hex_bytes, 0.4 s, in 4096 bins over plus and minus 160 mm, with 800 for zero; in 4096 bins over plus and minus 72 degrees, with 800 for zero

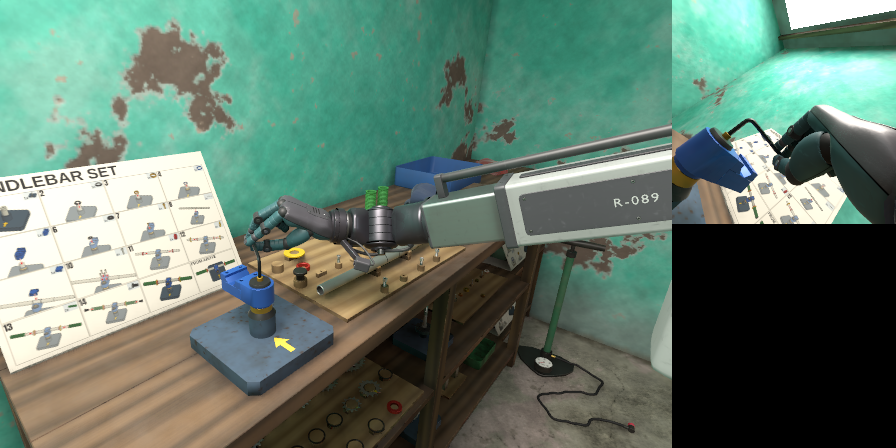R -136 273 623, -87 49 -6, -46 -85 -25, 0, tips 15 39 121, 24 56 121, 6 54 123, -8 29 64, -17 31 56. Base. Camera 433, 1 36 93, 100 -2 0

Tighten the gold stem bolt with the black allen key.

81981382D7F28457D8FFF800800800800800800800800800800800800800800800800800800
